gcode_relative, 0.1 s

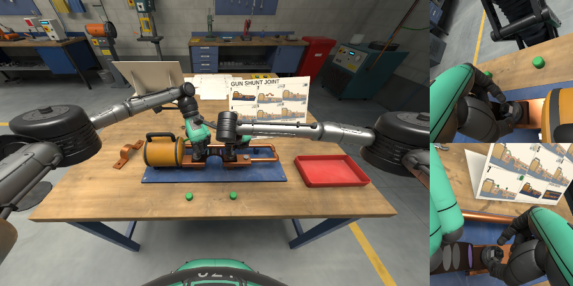R 481 -66 104, 0 1 -100, 86 -51 0, 14, tips 15 26 124, 15 67 125, 6 43 74, -10 40 66, -21 39 60. L 479 72 103, 0 -1 -100, 90 44 -1, 13, tips 16 -27 124, 16 -67 126, 6 -43 72, -10 -41 62, -22 -40 58. Base. Head 0 42. Camera 104 0 521, 71 0 -70, 0 -100 0

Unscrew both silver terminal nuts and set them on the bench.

T1 G91 G1 X0.0 Y0.0 Z0.0 A0.0 B0.0 C0.0 S13.6
T2 G91 G1 X0.0 Y0.0 Z0.0 A0.0 B0.0 C0.0 S13.1
T2 M100 (ring) 0.0 0.1 1.3
